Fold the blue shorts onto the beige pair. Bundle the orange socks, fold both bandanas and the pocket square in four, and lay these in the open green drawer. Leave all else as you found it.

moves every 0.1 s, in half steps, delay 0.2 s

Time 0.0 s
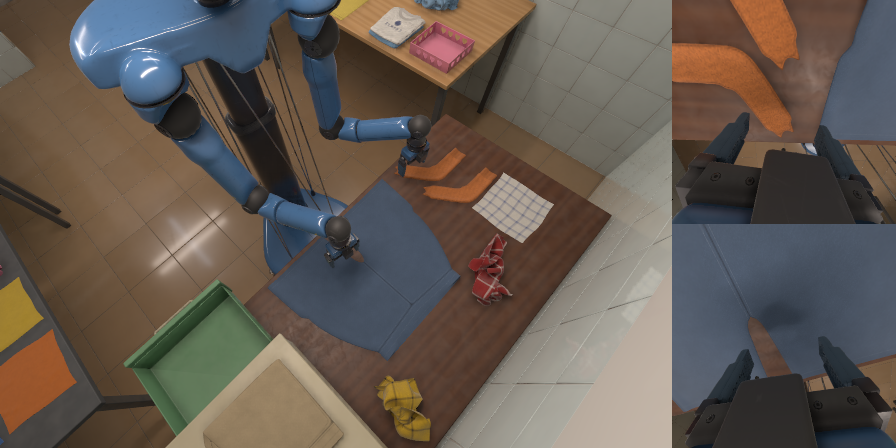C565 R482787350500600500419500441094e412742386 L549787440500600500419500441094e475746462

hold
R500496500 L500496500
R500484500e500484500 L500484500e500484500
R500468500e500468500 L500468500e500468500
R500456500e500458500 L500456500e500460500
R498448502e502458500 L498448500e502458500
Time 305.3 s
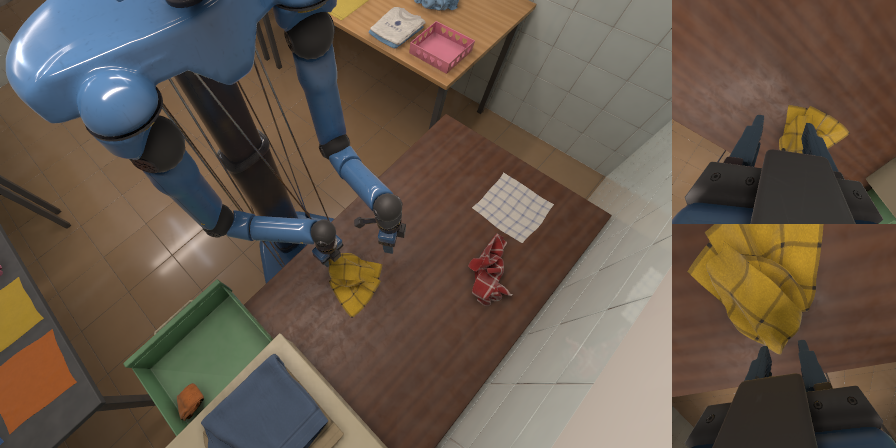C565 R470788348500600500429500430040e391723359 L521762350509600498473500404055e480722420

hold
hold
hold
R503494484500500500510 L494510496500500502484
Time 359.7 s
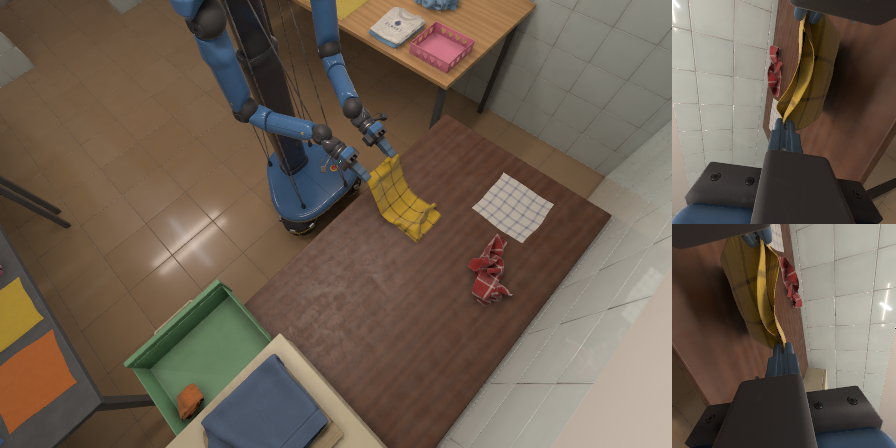C565 R507763415568539438528408472002e395741483 L531763438561538431473592528002e473741555

R517442481504500506500 L517442483506500506500
R517440483504502506500 L517440483506500506500
R517440483506502506500 L517440483504500506500
R517438483504500504500 L517440483
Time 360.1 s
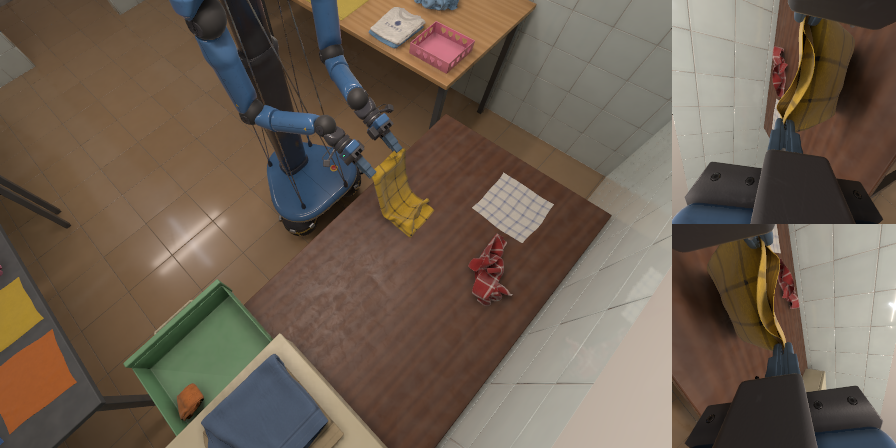C565 R511751411567545440531410468002e403740479 L535750434559544433469590532002e476740547

R517438483 L517440483
R517438483 L517438483
R519438483 L517438483
R517438483 L517436483
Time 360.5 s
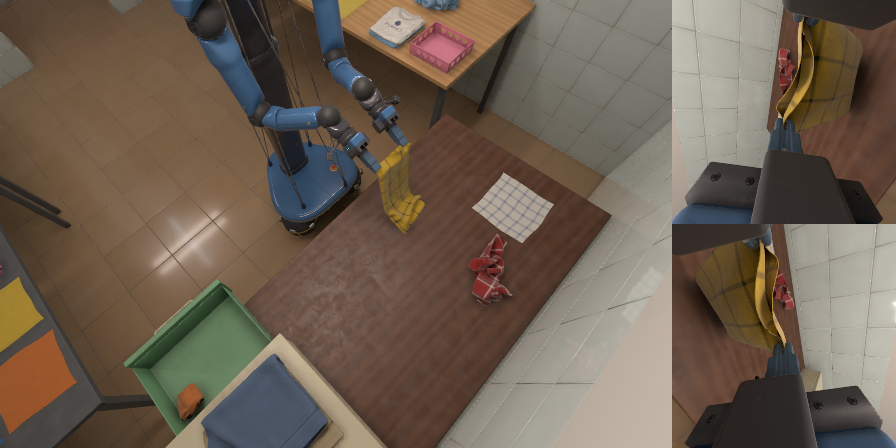C565 R515737407566547441533412466002e411739474 L539737430558546433468589533002e479739539

R517438483 L517436485
R515436485 L515436485
R513436485 L513436487
R511436487 L511436489
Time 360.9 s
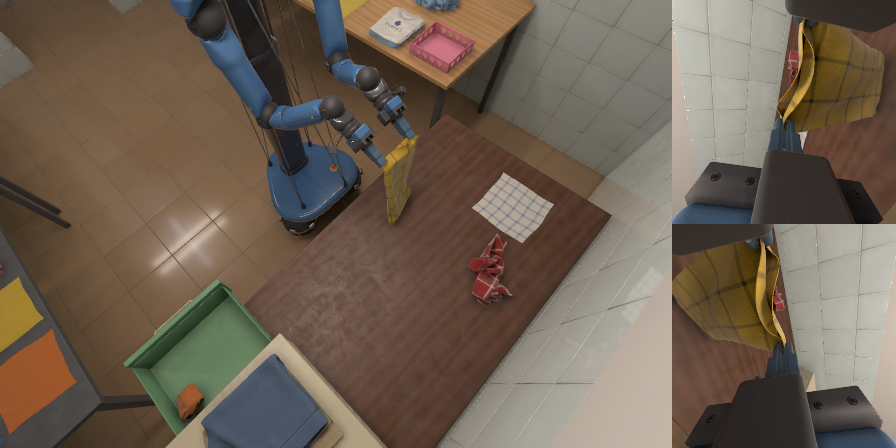C565 R519724403566547441533412466002e421736469 L542723427558547433467588533002e483736529

R509434491498500498500 L509436489500500498500
R509434491 L507434491498500496500
R509434491496500496500 L507432491496500496500
R508432493494500494500 L507432491496500496500
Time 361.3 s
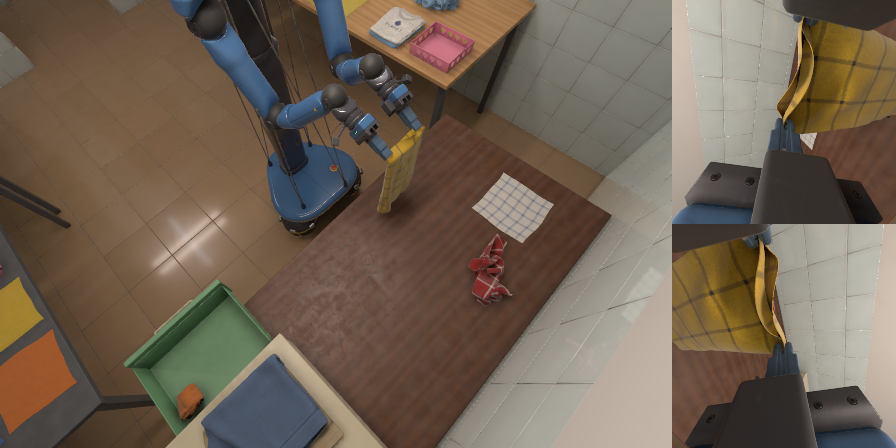C565 R521709400566546441533411467002e429732464 L545709424558546433468589533002e487732521

R508432493494500494500 L506432494496500494500
R506432494496500494500 L504432496494500494500
R504434496496500494500 L504434496494500494500
R504446498496500496500 L504446496496500496500
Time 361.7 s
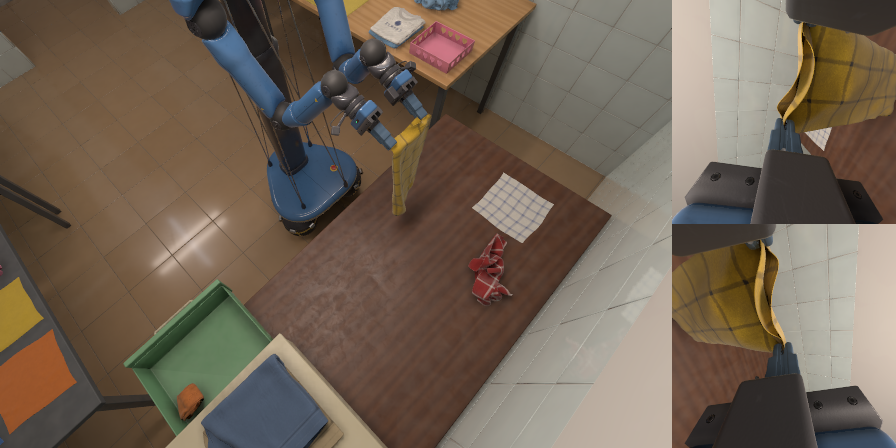C565 R523695399567542439529409470002e436727460 L546695423560541431472591530002e490727513

R502462500 L502462498498500496500
R500478500498500498500 L500478500
hold
hold
